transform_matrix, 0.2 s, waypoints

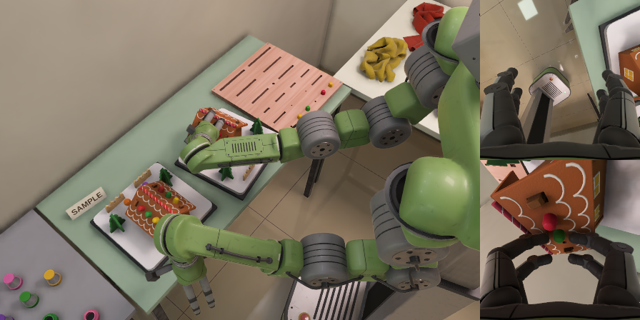R 638 -113 112, 32 -77 -56, 45 64 -62, 26, tips 18 -22 131, 18 20 131, -18 20 130, -18 -20 130. L 460 338 135, 0 0 -100, 74 -67 0, 126, tips 18 74 147, 18 -74 147, -18 -74 147, -18 74 147. Base. Camera 236 586 1100, 21 -52 -83, -92 -38 0
right matrix: -0.836 0.445 0.321 0.638 0.048 0.642 -0.765 -0.113 -0.547 -0.624 -0.558 0.112; gripper: 0.026; thumb: 0.018 -0.022 0.131; index: 0.018 0.020 0.131; middle: -0.018 0.020 0.130; ring: -0.018 -0.020 0.130
left matrix: 0.672 0.740 -0.001 0.460 0.740 -0.672 -0.004 0.338 -0.004 0.002 -1.000 0.135; gripper: 0.126; thumb: 0.018 0.074 0.147; index: 0.018 -0.074 0.147; middle: -0.018 -0.074 0.147; ring: -0.018 0.074 0.147
base: 0.000 0.000 0.000

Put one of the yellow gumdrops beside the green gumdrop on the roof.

right matrix: -0.836 0.445 0.321 0.638 0.048 0.642 -0.765 -0.109 -0.547 -0.624 -0.558 0.118; gripper: 0.028; index: 0.018 0.022 0.131; middle: -0.018 0.022 0.130; ring: -0.018 -0.022 0.131
left matrix: 0.676 0.737 -0.001 0.460 0.737 -0.676 0.003 0.337 0.001 -0.003 -1.000 0.135
base: 0.000 -0.001 0.000
